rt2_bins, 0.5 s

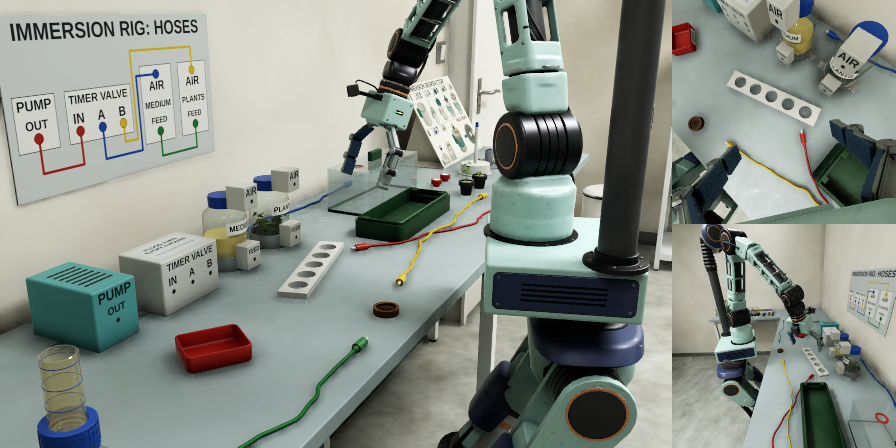R 351 -245 166, 29 22 -93, 63 -78 1, 138. Base. Camera 111 1126 495, 20 -94 -29, -98 -21 -1

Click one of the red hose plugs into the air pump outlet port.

0 118 95 78 132 123 113 112 128 128 128
